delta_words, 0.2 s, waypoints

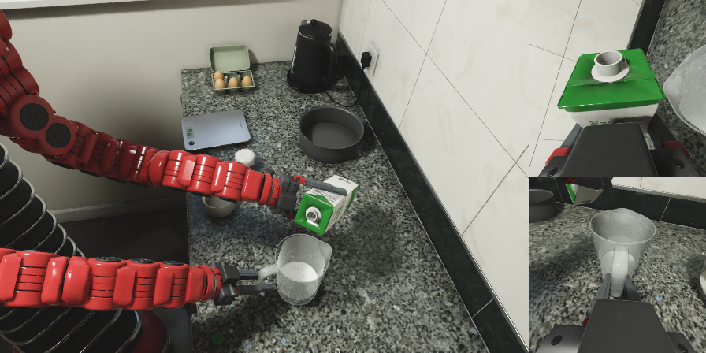R 7 806 385, 77 57 30, 36 0 -93, 22. L 161 677 500, 96 27 -8, -28 84 -46, 67. Camera 891, 1 75 66, 100 -1 0

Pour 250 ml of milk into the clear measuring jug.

R right 0 tipaway 0 close 3 L up 1 tipaway 0 close 10
